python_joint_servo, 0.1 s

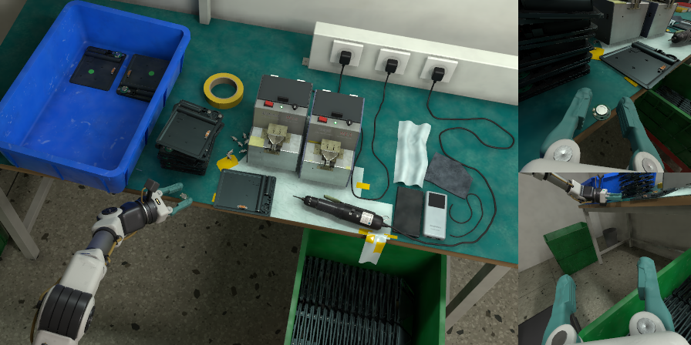R joints 75 46 15 107 -126 -93 -154, 343 -363 -16, 52 85 -7, 85 -52 4, 72. L joints -10 52 -14 77 117 49 44, 699 45 19, 72 -64 -27, -69 -70 -17, 30. Torso joints 395. Camera -16 -225 1328, 53 6 -84, 19 -98 5
right.servo_j([1.315, 0.809, 0.257, 1.870, -2.204, -1.628, -2.692])
right.gripper.move(0.072)
left.servo_j([-0.181, 0.904, -0.250, 1.346, 2.046, 0.847, 0.761])
left.gripper.move(0.030)
torso.move(0.395)

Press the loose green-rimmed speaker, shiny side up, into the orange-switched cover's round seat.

left.servo_j([-0.181, 0.912, -0.247, 1.345, 2.054, 0.848, 0.751])
